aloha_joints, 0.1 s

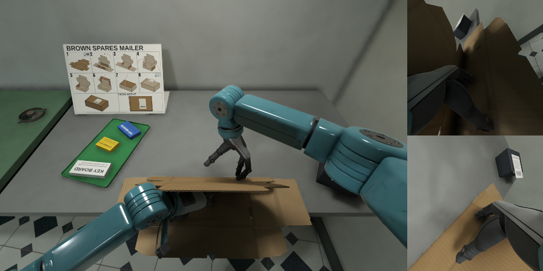R joints 77 10 -78 66 72 -104 141, 499 -62 886, -20 45 -87, -7 -89 -45, 94, tips 15 -7 124, 21 102 126, 4 101 125. L joints 25 23 -51 115 20 -68 -7, 401 37 814, 20 11 -97, -48 88 0, 96, tips 13 10 123, 20 -108 123, 4 -108 124. Torso joints 320. Base. Head 0 45. Camera 143 0 1379, 71 0 -70, 0 -100 0
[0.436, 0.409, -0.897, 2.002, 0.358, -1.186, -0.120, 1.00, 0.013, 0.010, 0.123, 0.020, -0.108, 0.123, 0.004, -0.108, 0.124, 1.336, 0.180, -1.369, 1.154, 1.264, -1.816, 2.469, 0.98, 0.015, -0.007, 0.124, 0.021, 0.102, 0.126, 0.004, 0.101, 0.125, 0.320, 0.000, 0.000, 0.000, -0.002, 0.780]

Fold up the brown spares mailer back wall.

[0.437, 0.398, -0.908, 1.964, 0.346, -1.194, -0.120, 0.92, 0.015, 0.008, 0.123, 0.021, -0.104, 0.125, 0.004, -0.107, 0.124, 1.317, 0.146, -1.422, 1.164, 1.223, -1.832, 2.515, 0.99, 0.015, -0.008, 0.124, 0.021, 0.102, 0.126, 0.004, 0.104, 0.125, 0.320, 0.000, 0.000, 0.000, 0.000, 0.780]
